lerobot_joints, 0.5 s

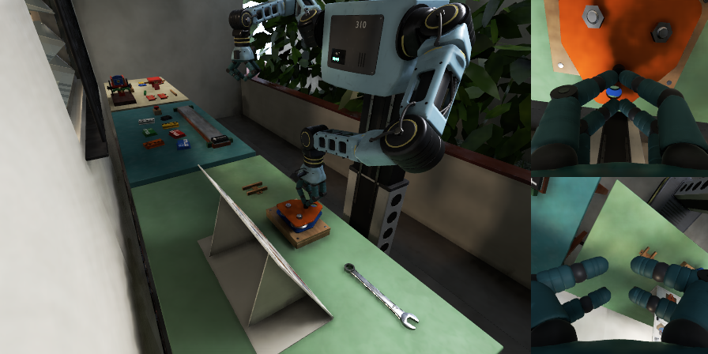R joints 56 125 -60 136 -76 78 70, 261 -429 383, 0 0 -100, -56 83 0, 19, tips 19 -17 109, 19 18 109, -19 17 109, -19 -17 109. L joints 46 27 -101 110 -140 78 12, 259 41 85, 1 0 -100, 17 -99 0, 0, tips 19 7 130, 19 -9 130, -19 -6 130, -19 6 130. Torso joints 934. Base. Camera 746 645 620, -41 -76 -50, -88 48 -2
{"right_j1.pos": 56.4, "right_j2.pos": 124.9, "right_j3.pos": -59.6, "right_j4.pos": 135.8, "right_j5.pos": -75.6, "right_j6.pos": 78.0, "right_j7.pos": 70.4, "right_grip.pos": 17, "right_thumb_x.pos": 18.6, "right_thumb_y.pos": -17.3, "right_thumb_z.pos": 108.8, "right_index_x.pos": 18.6, "right_index_y.pos": 17.7, "right_index_z.pos": 109.0, "right_middle_x.pos": -18.6, "right_middle_y.pos": 17.3, "right_middle_z.pos": 109.1, "right_ring_x.pos": -18.6, "right_ring_y.pos": -17.0, "right_ring_z.pos": 108.8, "left_j1.pos": 45.8, "left_j2.pos": 27.1, "left_j3.pos": -100.9, "left_j4.pos": 110.1, "left_j5.pos": -139.6, "left_j6.pos": 78.0, "left_j7.pos": 12.3, "left_grip.pos": 0, "left_thumb_x.pos": 18.6, "left_thumb_y.pos": 7.0, "left_thumb_z.pos": 130.2, "left_index_x.pos": 18.6, "left_index_y.pos": -9.3, "left_index_z.pos": 130.3, "left_middle_x.pos": -18.6, "left_middle_y.pos": -6.3, "left_middle_z.pos": 130.1, "left_ring_x.pos": -18.6, "left_ring_y.pos": 5.9, "left_ring_z.pos": 130.1, "t1.pos": 933.6, "forward.pos": 0.0, "left.pos": 0.0, "turn_left.pos": 0.0}

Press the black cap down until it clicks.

{"right_j1.pos": 56.4, "right_j2.pos": 124.9, "right_j3.pos": -59.5, "right_j4.pos": 135.6, "right_j5.pos": -75.5, "right_j6.pos": 78.0, "right_j7.pos": 70.3, "right_grip.pos": 17, "right_thumb_x.pos": 18.6, "right_thumb_y.pos": -17.2, "right_thumb_z.pos": 108.8, "right_index_x.pos": 18.6, "right_index_y.pos": 18.2, "right_index_z.pos": 108.9, "right_middle_x.pos": -18.6, "right_middle_y.pos": 17.2, "right_middle_z.pos": 109.2, "right_ring_x.pos": -18.6, "right_ring_y.pos": -17.1, "right_ring_z.pos": 108.2, "left_j1.pos": 45.7, "left_j2.pos": 27.1, "left_j3.pos": -100.9, "left_j4.pos": 109.8, "left_j5.pos": -139.5, "left_j6.pos": 77.8, "left_j7.pos": 12.2, "left_grip.pos": 0, "left_thumb_x.pos": 18.5, "left_thumb_y.pos": 4.1, "left_thumb_z.pos": 128.2, "left_index_x.pos": 18.6, "left_index_y.pos": -1.4, "left_index_z.pos": 126.7, "left_middle_x.pos": -18.6, "left_middle_y.pos": -1.4, "left_middle_z.pos": 127.0, "left_ring_x.pos": -18.6, "left_ring_y.pos": 1.1, "left_ring_z.pos": 127.0, "t1.pos": 933.5, "forward.pos": 0.2, "left.pos": 0.0, "turn_left.pos": 0.0}
